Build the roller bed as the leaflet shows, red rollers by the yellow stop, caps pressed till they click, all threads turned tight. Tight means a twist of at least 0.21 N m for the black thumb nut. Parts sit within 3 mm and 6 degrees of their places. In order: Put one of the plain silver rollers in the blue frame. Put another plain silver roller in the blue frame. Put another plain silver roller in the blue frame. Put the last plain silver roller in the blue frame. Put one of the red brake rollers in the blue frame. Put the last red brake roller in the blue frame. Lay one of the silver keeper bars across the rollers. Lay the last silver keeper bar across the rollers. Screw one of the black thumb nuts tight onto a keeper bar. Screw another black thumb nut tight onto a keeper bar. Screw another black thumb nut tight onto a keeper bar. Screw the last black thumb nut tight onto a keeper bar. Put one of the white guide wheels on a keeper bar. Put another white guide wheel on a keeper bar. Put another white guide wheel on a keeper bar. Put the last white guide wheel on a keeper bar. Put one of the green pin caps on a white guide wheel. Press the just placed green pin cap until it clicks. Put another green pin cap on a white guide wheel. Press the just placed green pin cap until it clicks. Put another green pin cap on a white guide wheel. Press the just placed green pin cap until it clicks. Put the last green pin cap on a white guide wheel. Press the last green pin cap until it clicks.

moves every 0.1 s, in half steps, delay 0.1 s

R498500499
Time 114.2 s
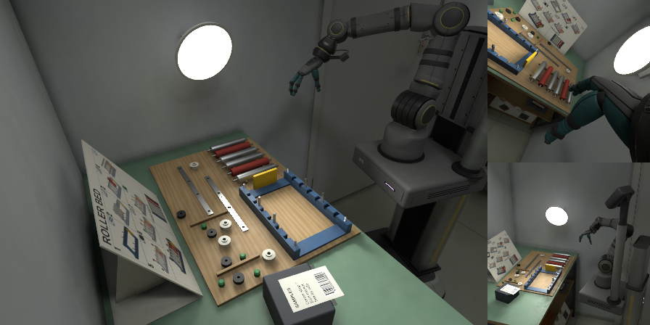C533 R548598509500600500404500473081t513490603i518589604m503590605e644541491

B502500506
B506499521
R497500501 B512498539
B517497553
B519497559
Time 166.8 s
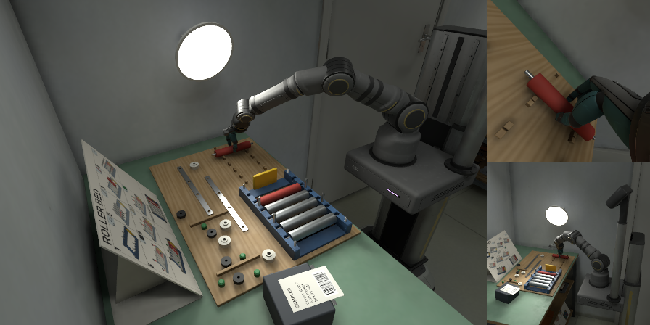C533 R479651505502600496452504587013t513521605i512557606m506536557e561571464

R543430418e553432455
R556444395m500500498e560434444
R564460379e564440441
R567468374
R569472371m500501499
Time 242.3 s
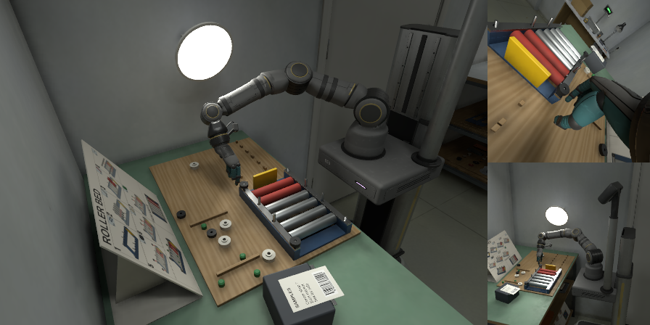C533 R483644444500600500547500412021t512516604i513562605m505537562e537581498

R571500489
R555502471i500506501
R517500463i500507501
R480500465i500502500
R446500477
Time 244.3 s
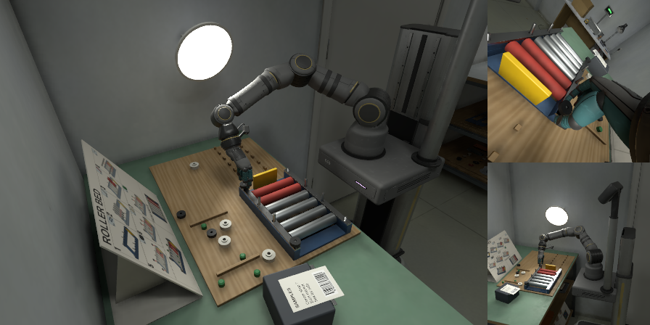C533 R491644439500600500547500412021t512516604i513563605m505537562e539577500

hold
hold
hold
Rt501505500i500496500
R499500502
Rt500505500i500496500
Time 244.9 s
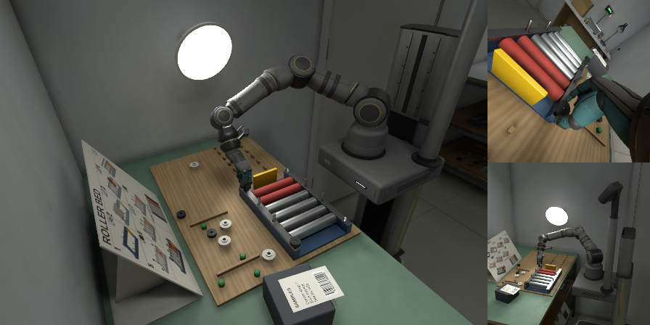C533 R491645437500600500547500412020t512517604i513562605m505537562e539577499

Rt500499500i500496500
Ri500496500
R500500500500502500500i500496500
R500500500500520500500t500505499i500496499
R500500500500540500500t501515497i502487496m500500498
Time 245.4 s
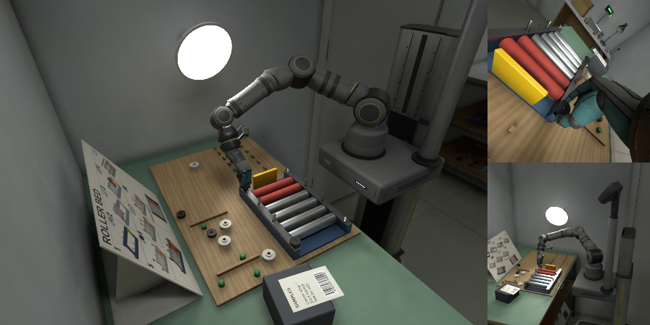C533 R491645437500600500547500412016t513518604i513557605m505537562e539577499

R500498500500556500500t501515497m500500497
R502498501499562502500
R500498500499564502500t502513497i501488497m500500497
R500498500499566502500t504513497
R500498500500566500500m500500497
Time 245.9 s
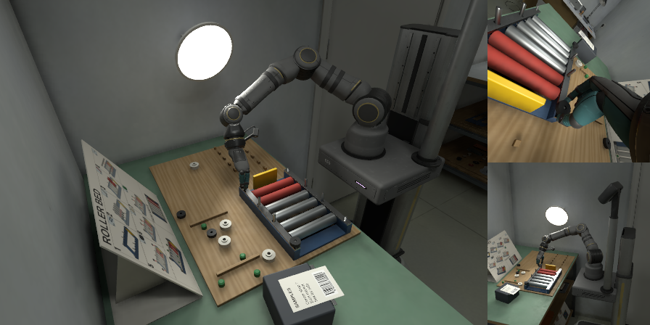C533 R491645437500600500520500402012t510521604i514555605m505537559e544570504

R500498500498566499500t507517495i501486495
R499500502500566500500t509520494i502483494m500500497
R499498502500564500500t510523492i503481492
R499498502500546500500t511525491i503478490m500500498
Rt512527489i502475488m500501498
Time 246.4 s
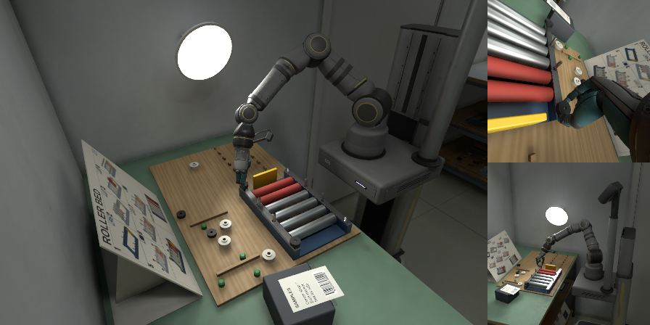C533 R491645437500600500475500403011t508522604i515554605m505537555e551560503

Rt513528489i501474488
R499498502500504500500i503475488
Rt514529488
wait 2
R500498500500520500500t515529488
R500498500500538500500
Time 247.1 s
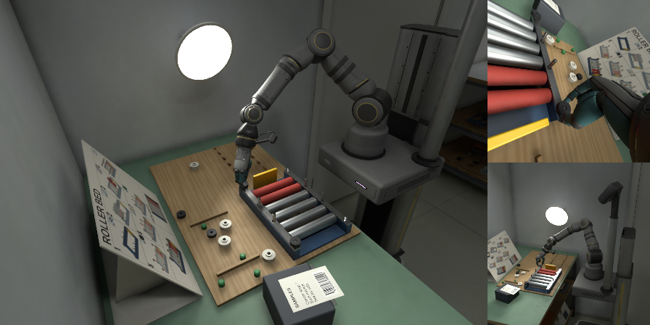C533 R491645437500600500461500408010t507523603i515554605m505538553e553558502

R502498501500554500500
R502500501500558500500t516529488
R502498501500544500500
Rt518529487
R500498500500512500500
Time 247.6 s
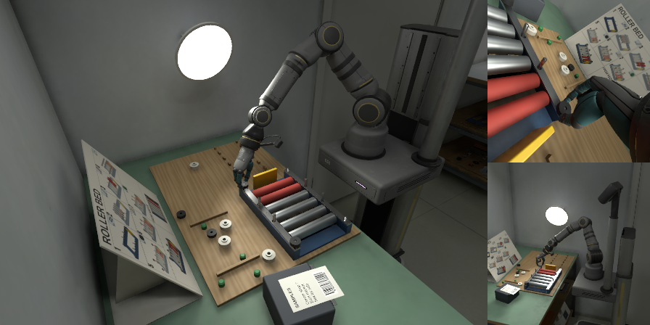C533 R491645437500600500438500421010t507523604i515554605m505538553e557551494

hold
hold
Rt519530487i503475489
hold
hold
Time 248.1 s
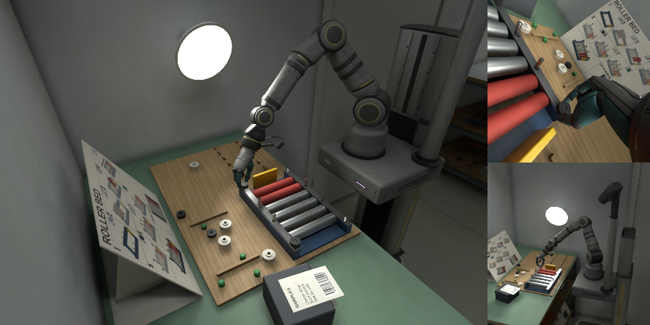C533 R491645437500600500433500426010t507523604i515554605m505538553e558550493

Rt510516496i502487496
Rt498500500i501500500
Ri501500500
Rt500499500i501501500
Rt501499500i500502500
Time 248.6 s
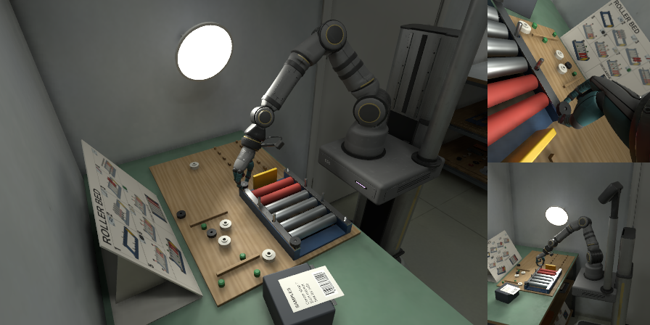C533 R491645437500600500432500426013t506521604i514555605m505538553e558550492

R499500502t501498500i500502500
Rt503493500i499508500m500499504
R500496500t504494500i499508500m500499506
R499476497t505497500i499505500m500499506
R495458490500498500500t503499500m500500505
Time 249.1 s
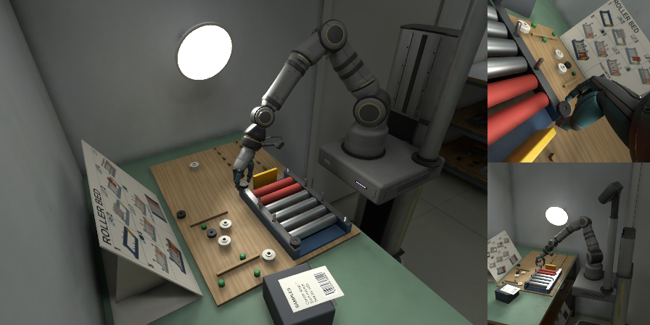C533 R491645437500600500432500427023t510514604i514564605m505536557e558550492

R477456461502490501500m500500504
R460468429500482500500t501499500i499501500
R443492401500474500500
R435514387500472500500
R433528383500470500500
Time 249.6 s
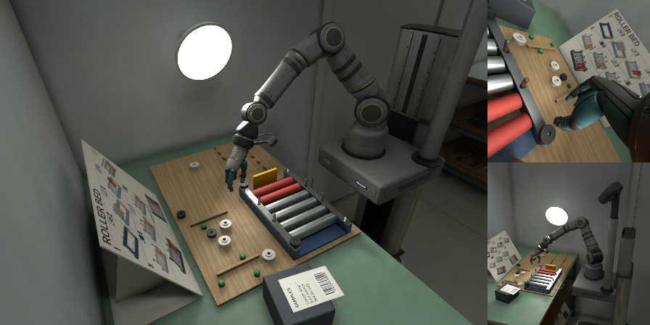C533 R484639426500600500439500420024t512514604i512565605m505536562e555551488

R432532380500470500500
R434534381499468502500
R437536388499468502500
R450540408501474503500
R464538434499482502500
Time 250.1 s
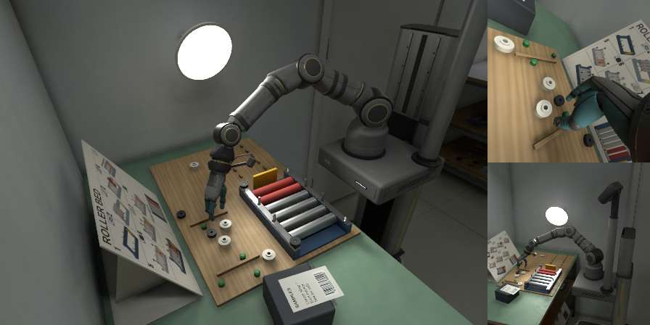C533 R473644405501600500456500410024t512514604i512565605m505536562e539569475

R479528463
hold
hold
hold
hold
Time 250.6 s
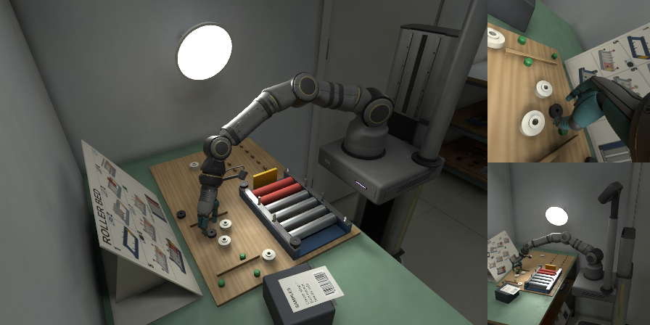C533 R468649396500600500463500407024t512514604i512565605m505536562e535581467

R502512501
R502524501t500503500i500497500
R502534501t500505500i500495500
R502534501i500495500
R502524501t500504500i500495500
Rt500503500i500495500
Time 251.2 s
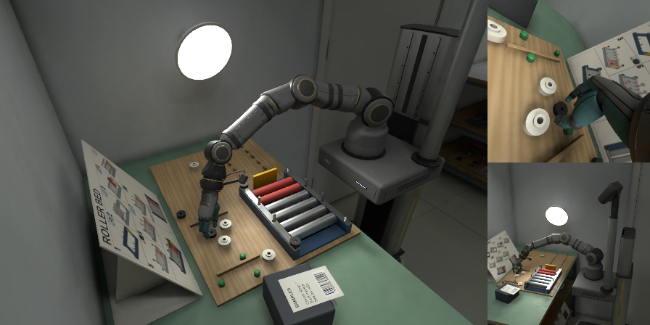C533 R468654396500600500463500407019t512517604i512561605m505536562e535583467

R499504502t500503500i500495500
Rt500503500i500495500
Rt501500500i500498500
Rt501505499i501494498m500500499
R500490500t501510498i502489497m500500497
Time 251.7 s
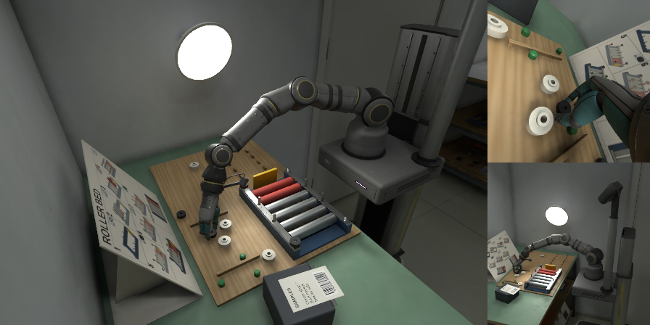C533 R468655396500600500463500407014t512520604i512557606m505536562e534584467

R500472500t501513497i502487496
R500446500m500500497
R500420500t501514497i502488497m500500497
R500404500
R500398500m500500497
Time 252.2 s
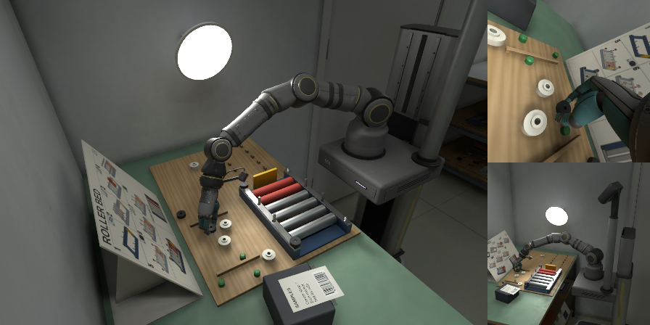C533 R468649396500600500463500407012t513521604i513555605m506537558e535580467

R499406502
R502422501
R501446503i501486496m500500498
R502470501
hold
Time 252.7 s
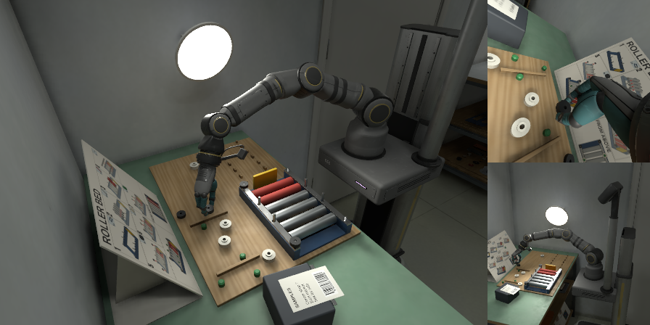C533 R468632396500600500463500407012t512521604i513555605m506537555e538573467

R500496500i502487496m500501499
hold
hold
hold
B496495500
B489486500
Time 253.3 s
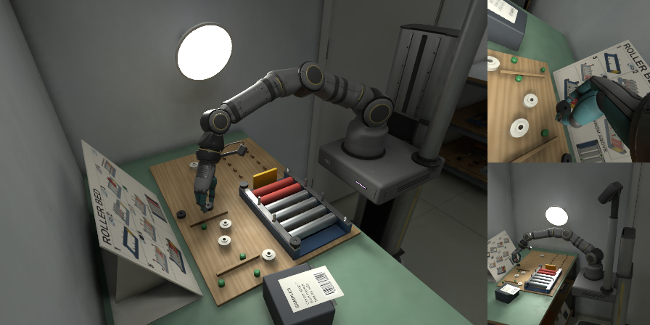C533 R468630396500600500463500407012t512521604i512555605m506538553e538573467

B481474500
B474465500
B467457500
B463451500
B460447500
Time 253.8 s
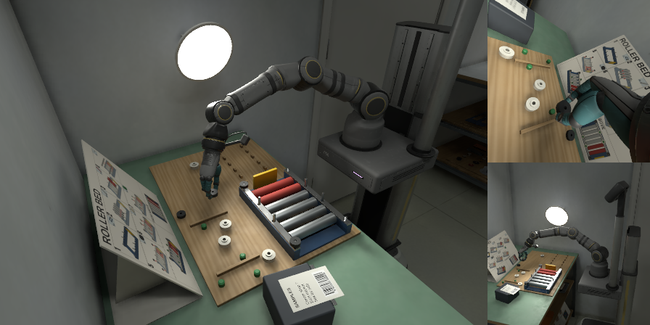C533 R470631413500600500463500407012t512521604i512555605m506538553e541573484

B459446500
B460447500
B463451500
B468457500
B474465500
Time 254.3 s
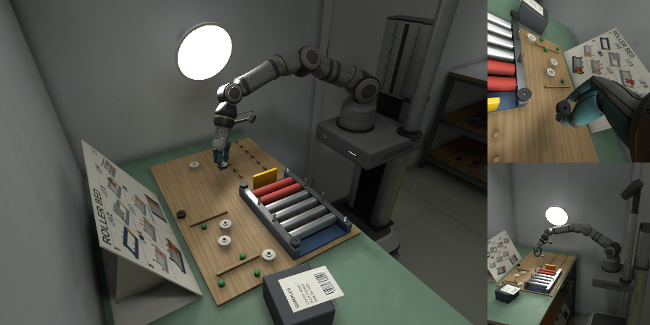C533 R475630446500600500463500407012t512521604i512555605m506538553e546573516

B481475500
B488485500
hold
hold
hold
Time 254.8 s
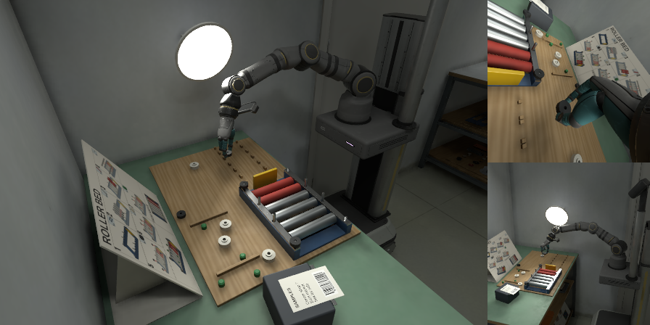C533 R478630461500600499463499407012t512521604i512555605m506538553e548573531

R507486500500496500500
R518476502500488500500
R537478498500476500500
R553494496500464500500
R566508497500454500500
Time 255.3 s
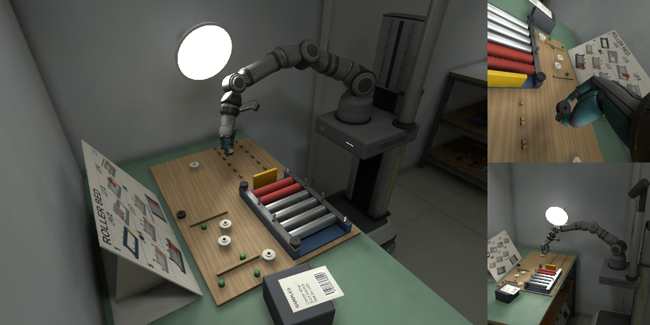C533 R480628460500600500468500405012t512521604i512555605m506538553e548571532

R572516496500450500500
R574516496500448500500
R576516497500448500500
R576518497501448498500
R576518497501448498500
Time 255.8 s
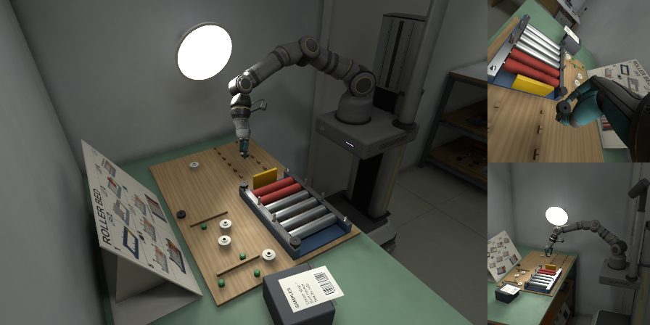C533 R494631459499600500500500400012t512521604i512555605m506538553e549570536

R576518497499448497500
R574518496499448497500
R574518496500450500500
R575518494500448500500
R574518496500448500500
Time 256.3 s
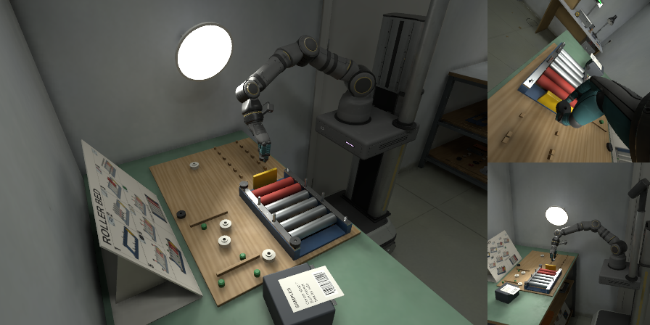C533 R509634458500600500535500406012t512521604i512555605m506538553e548570538

R569518497501448498500
R562518497501450498500
R554516497501452498500
R547522497500460500500
R542526498500470500500
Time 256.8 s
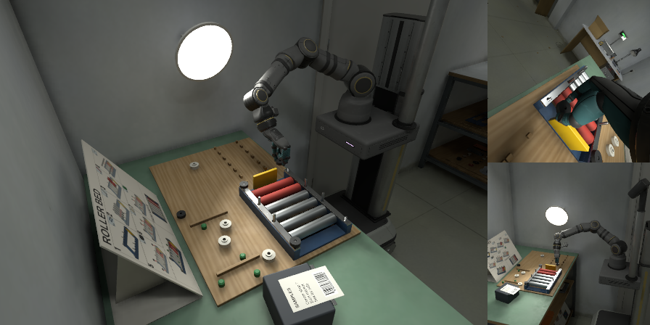C533 R522638457500600500565500424012t512521604i512555605m506538553e548572536

R529522500
R516512501
R506504502
hold
hold
